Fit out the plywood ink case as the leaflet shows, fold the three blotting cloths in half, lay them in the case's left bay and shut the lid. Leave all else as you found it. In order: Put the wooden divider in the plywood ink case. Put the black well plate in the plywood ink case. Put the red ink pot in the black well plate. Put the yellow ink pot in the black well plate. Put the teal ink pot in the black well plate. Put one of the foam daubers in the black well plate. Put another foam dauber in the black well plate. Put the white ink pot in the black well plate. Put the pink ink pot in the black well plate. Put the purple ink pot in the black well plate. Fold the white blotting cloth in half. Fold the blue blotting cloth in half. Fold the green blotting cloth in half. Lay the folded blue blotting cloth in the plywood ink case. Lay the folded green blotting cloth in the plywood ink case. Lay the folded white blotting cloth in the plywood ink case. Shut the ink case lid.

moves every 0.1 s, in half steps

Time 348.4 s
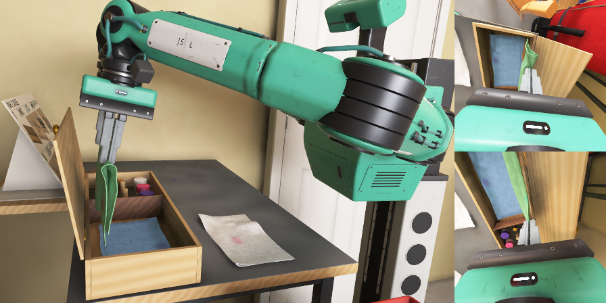C512 R436542431484598493408482464002e493490516 L451542393484598493408483464001e541510357

hold
hold
hold
hold
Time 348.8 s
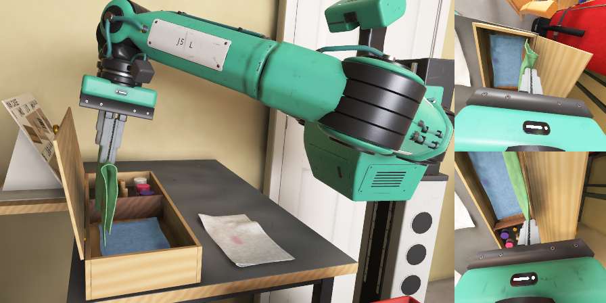C512 R436542431484598493408482464002e493490516 L451542393484598493408483464001e541510357

hold
R508498512 L509498510500500500500
R515496520500500500500 L517496520502500499500
R523494532501500497500 L525494532501500497500e502496499
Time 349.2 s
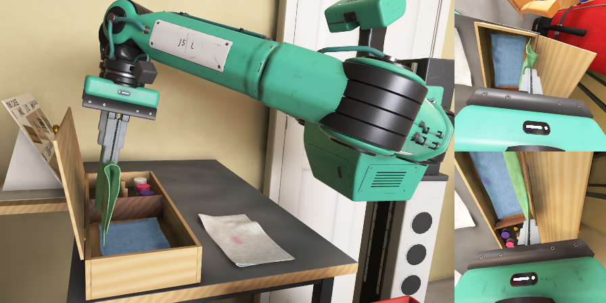C512 R437542432483598494408482464002e492489519 L452542394484599494408483464001e541510357

R532494540 L529494539e499492503
R536494547501500496500 L536494545501500496500e499494503
R539494550503500495500 L539494548503500495500
R540494552503500495500e495476550 L539494550503500495500
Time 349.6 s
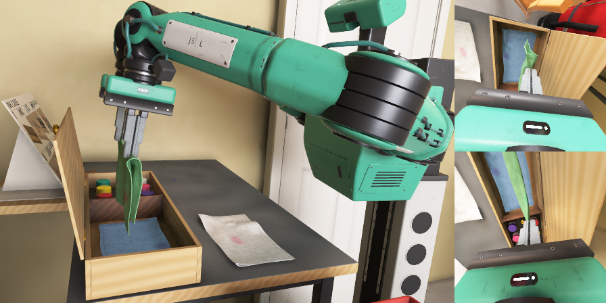C512 R444541441486599495408485464002e490484530 L459541403487599495408486464001e542508357

R540494552503500495500e498478551 L540496552503500495500
R536492553e498482551 L536496553
R533496557503500495500e498488551 L532496555501500496500
R527496558e498490553 L529496556
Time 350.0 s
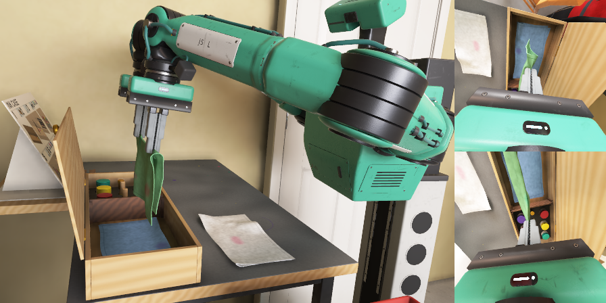C512 R452540452489599496408488463002e490478542 L466541414489599496408489464001e541507358

R523498560e496492554 L525498559501502497500
R520498561499502498500e499492555 L520498561
R518500562e501492554 L518498562502500499500
R516500562501500497500 L516498562
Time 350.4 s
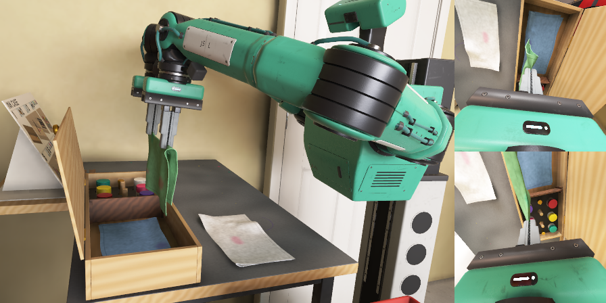C512 R456541464490599496407489464002e490476555 L470541426491600497407490464001e537506362

R514498563 L516500562
R514498563 L516500562499500498500
R516500562 L514500563
R516500562501500497500 L514500563e473490532
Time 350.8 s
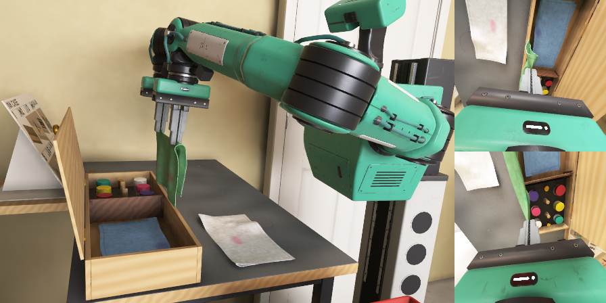C512 R458541477491600497407490464002e492475568 L473541439492600497407491464001e531505367

R516500562 L515500560502500499500
R515500560 L517498560
R515500560e513502553 L515500560501500497500
R516500562e515502552 L516500562
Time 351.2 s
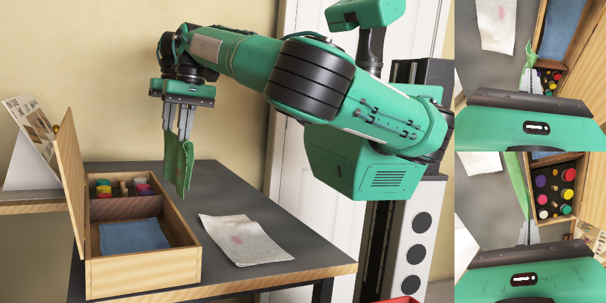C512 R461541490492600497407491464002e494475580 L476542452492600498407492464001e526503374

R514500563501500497500e515504552 L513502561
R513504559e514508550 L513504561
R510510556e511512547 L510510558
R507518554e510516545 L506518553
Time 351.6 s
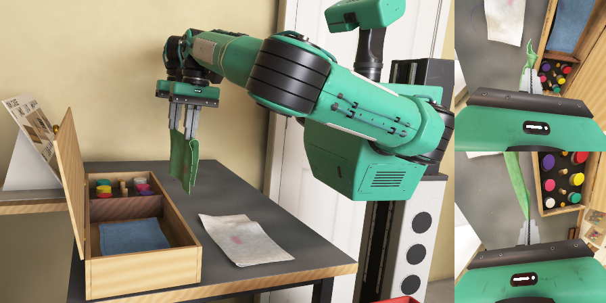C512 R463542502493600497407492464002e497476592 L478543464493600497407492464001e520502383

R504524551 L503524549
R500530546 L500530546
R497532543 L499532542502500499500
R497532537 L497532537
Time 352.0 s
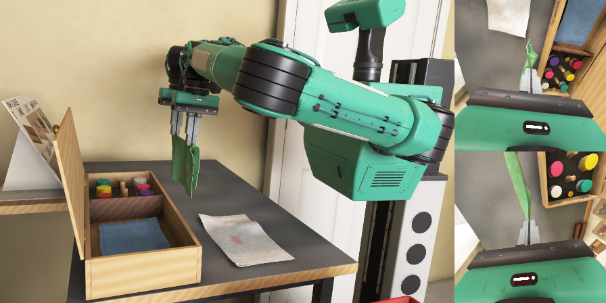C512 R463549513493600497407492464002e499480601 L477549474493600498407493464001e515505390

R497528530 L497528530500500500500
R500520521 L499520521e490504520
R501512515 L501514515
hold
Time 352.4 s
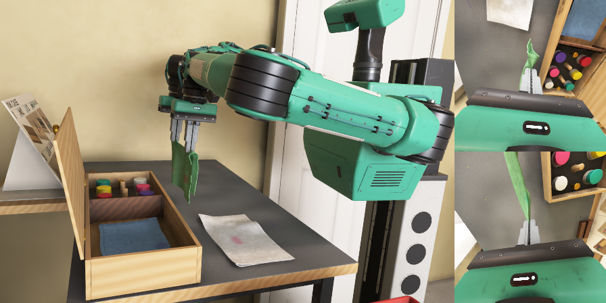C512 R462554518493600497407492464002e500483605 L476554480493600498407493464001e513506395

R503500501
hold
hold
hold
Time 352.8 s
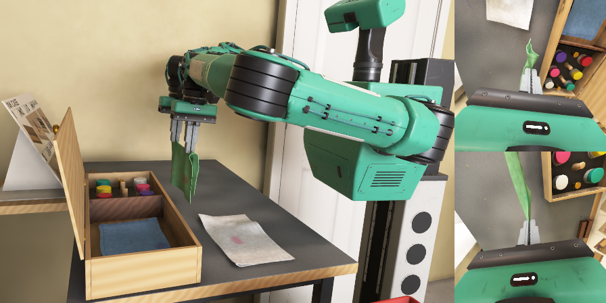C512 R462554518493600497407492464002e500484605 L476554480493600498407493464001e513507395

hold
R501498497 L503500497
R503498495
L503500497
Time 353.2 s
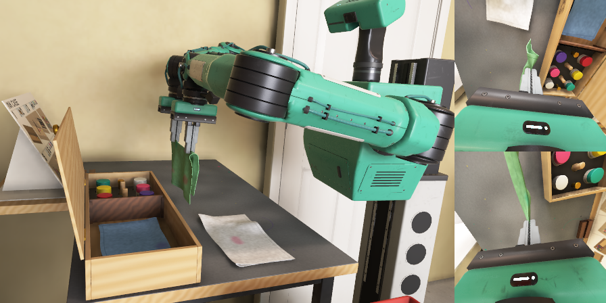C512 R462554518493600497407492464002e500484605 L476554480493600498407493464001e513507394

hold
R502498499
hold
hold
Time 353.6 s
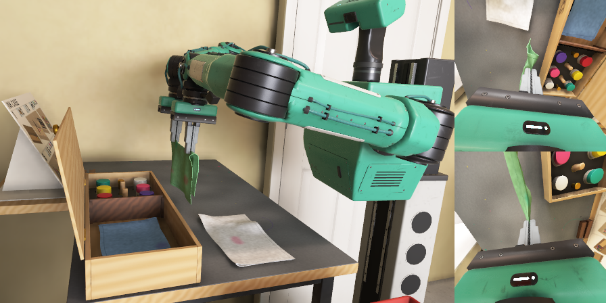C512 R462554518493600497407492464002e500484605 L477555480493600498407493464001e513507394

hold
hold
R502502499 L503502497
R502508499 L503508497
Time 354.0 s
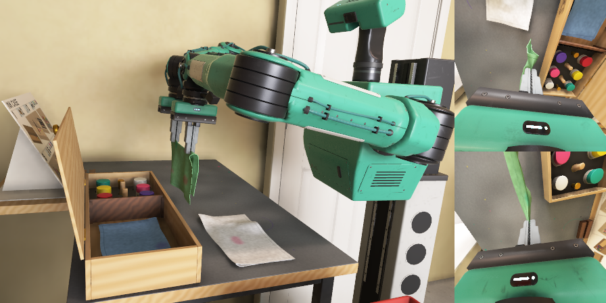C512 R462554518493600497407492464002e500484605 L477555480493600498407493464001e513507394

R502514499 L502514499
R502520499e494504494 L502518499
R504524499 L502522499
R504526499 L504524499
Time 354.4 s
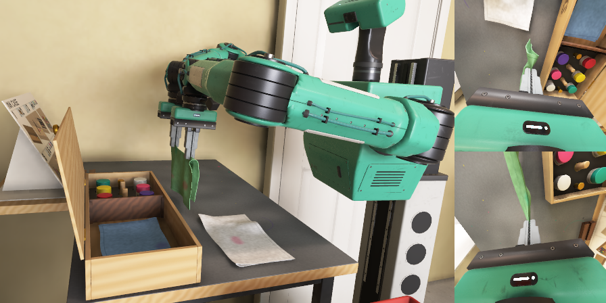C512 R462558518493600497407493464002e499485605 L477559480493600498407493464001e512509394

R509524501 L508524499499500503500
R513520502 L513520502
R518516505499500503500 L518516505
R521512506 L523514505
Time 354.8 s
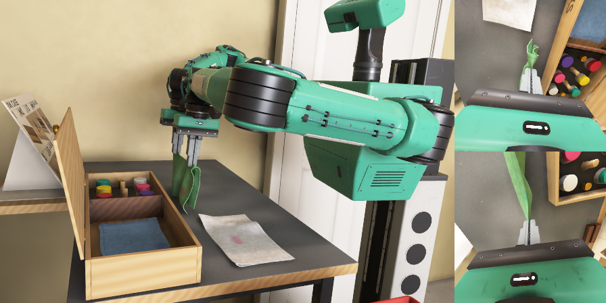C512 R464563518492600497407492464002e499487606 L479564480492600497407492464001e512511394

R523512507 L523514507499500503500
R525512507 L525514507
R526514508501500502500 L525512507
R526514508499500503500 L525512507
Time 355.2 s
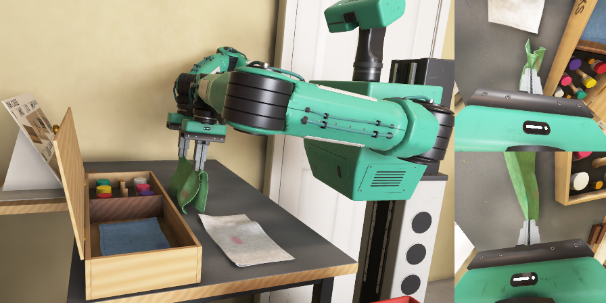C512 R469567520492600497407491464002e500488608 L483567482491600496407491464001e512513394

R525514507e505502509 L525514507501500502500
R523514507 L525516507
R523514505501500502500 L525516507
R523516505 L523516507498500501500
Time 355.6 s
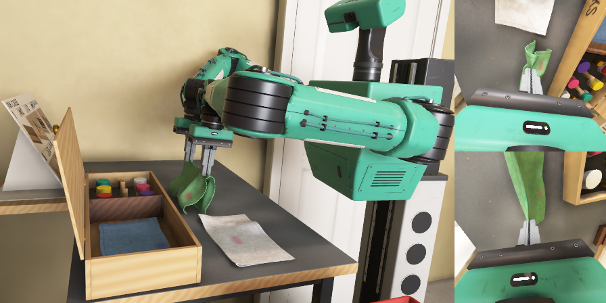C512 R473570522490599496407490464002e501488611 L488570484491599497407490464001e511514395

R523518507 L521518506499500503500
R521518508 L521518506e497504505
R521518508499500503500 L523518505e498500507
R521518506 L523516505e497506505
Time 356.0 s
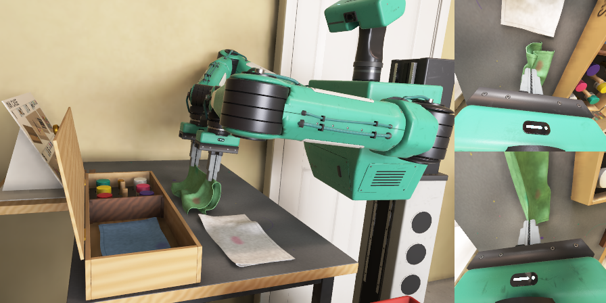C512 R477574524490599496407489464002e502490612 L492574485490599496407489464001e511515396

R523518505 L523518505499500503500
R520518504 L521518506
R521518506501500502500 L520520504
R521518506 L520520504
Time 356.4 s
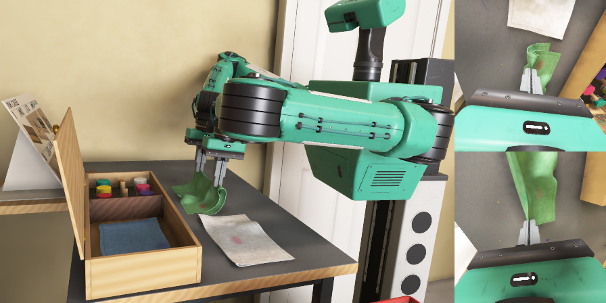C512 R481578525489599496407488464002e502492614 L496579487488599495407488464001e510517397

R521520506 L521520506501500502500
R518520505499500503500e497524509 L519520506
R519522506e498532513 L518522505
R519522506e497530509 L520522504
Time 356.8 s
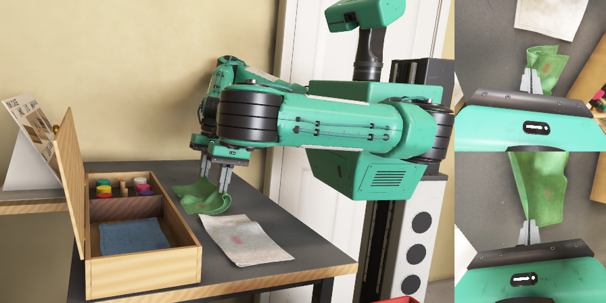C512 R485583526488599495408487464002e502496616 L500583488488599496408487464001e509520399

R518522505 L520522504
R518518505 L518520505499500503500
R518516503 L516518503
R514512504e497522505 L514512504
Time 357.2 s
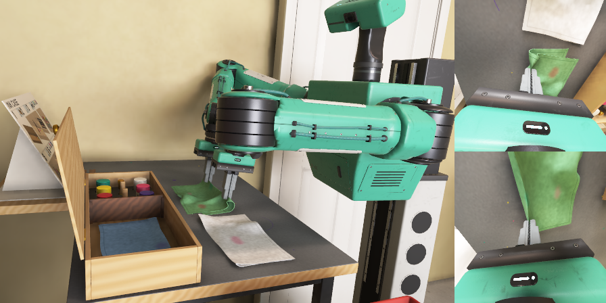C512 R488588528488599495408487464002e501500617 L503588489487599495408486464001e508522401

R511510503e497530509 L511508503
R507506502e498526507 L509506501
R504502501e499514503
hold
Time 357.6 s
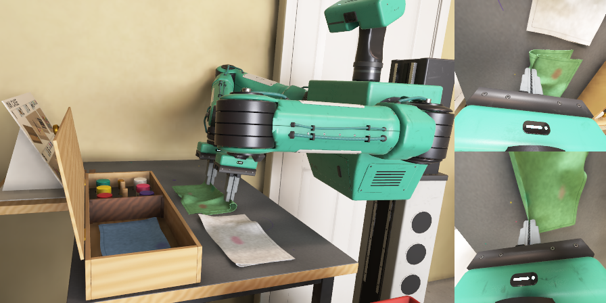C512 R490589528488599495408487464002e501504619 L505590490487599495408486464001e508523401

R503498497501500502500
hold
hold
L501500497500500500514
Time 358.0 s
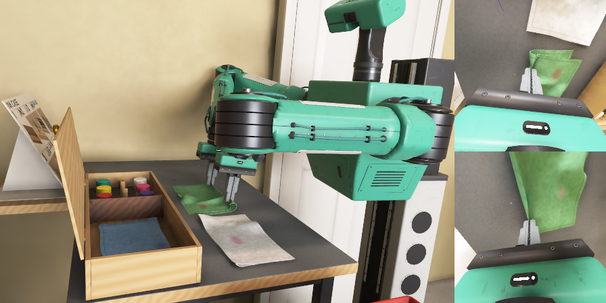C512 R490589528487599495408486464002e501504619 L505590490487599495408486464001e508523401

hold
R502498499
hold
hold
hold
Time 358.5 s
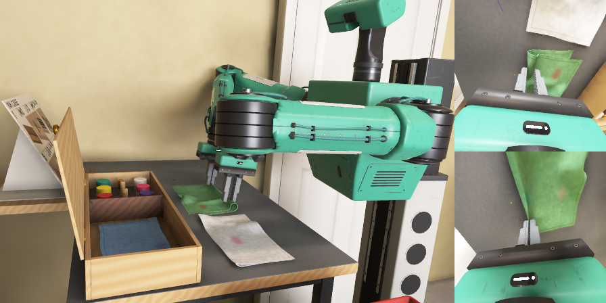C512 R490589528487599495408486464002e501504619 L504590490487599495408486464015e508523401

L509496501503500495500
L516494505503500491500
L521490508505500488500
L521486508506500486500
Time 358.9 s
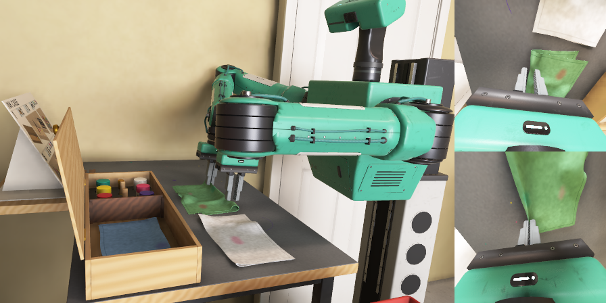C512 R490589528487599495408486464002e501504619 L508588491494600498407493464015e508524401

L514478504506500487500
L506470498503500491510
L500466494
L496466489501500497506
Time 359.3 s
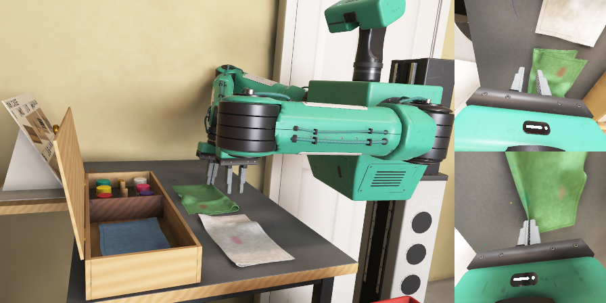C512 R490589528487599495408486464002e501504619 L508583491500600500407500464031e509523399

L494472487
L494478487
L495484491
L496488495
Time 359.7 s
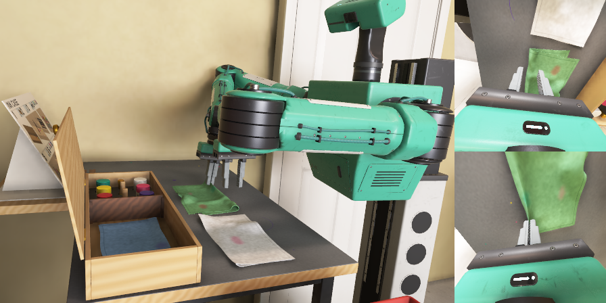C512 R490589528487599495408486464002e501504619 L507579489500600500407501464031e510521397

L499492496
L501496497500500500503
hold
hold
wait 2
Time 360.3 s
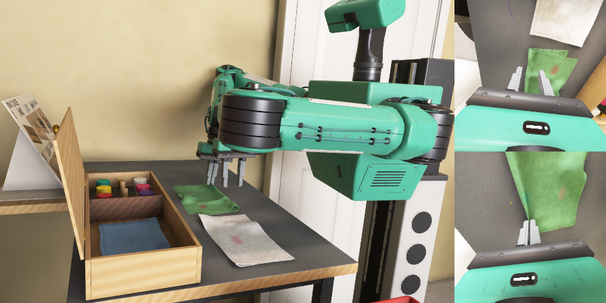C512 R490589528487599495408486464002e501504619 L506578489501600500407501464034e510521396

L499506498499500503500
L497512497499500504504
L495520497499500504500e500500500
L494526496497500505500e499504503
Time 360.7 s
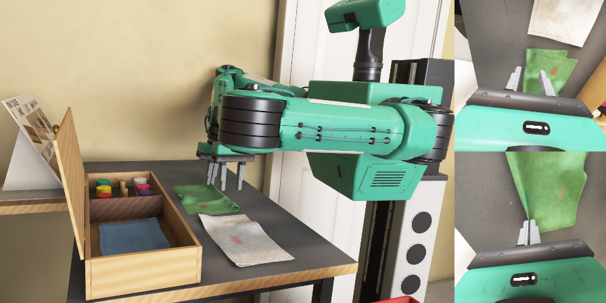C512 R490589528487599495408486464002e501504619 L505582489498600499407498464038e510521397

L494534496
L497538497499500503500
L499534498
L502526499
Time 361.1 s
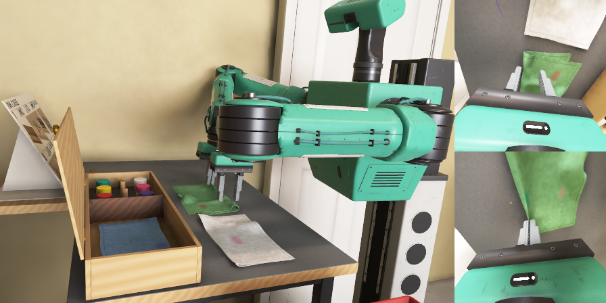C512 R490589528487599495408486464002e501504619 L504589488497600498407496464038e509525397

L502518499
L502514499
hold
hold
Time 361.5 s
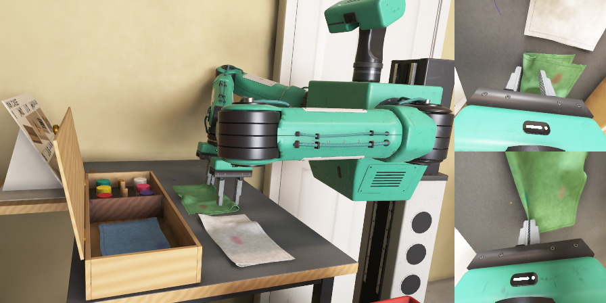C512 R490589528487599495408486464002e501504619 L504592488496600498407496464038e509527397

hold
L501500497
L501502497
L502504499
L502504499
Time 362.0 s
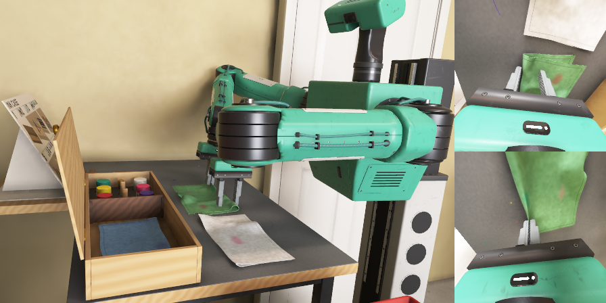C512 R490589528487599495408486464002e501504619 L504592488496600498407496464038e509527397

hold
L503502497
L504504499
L502504499
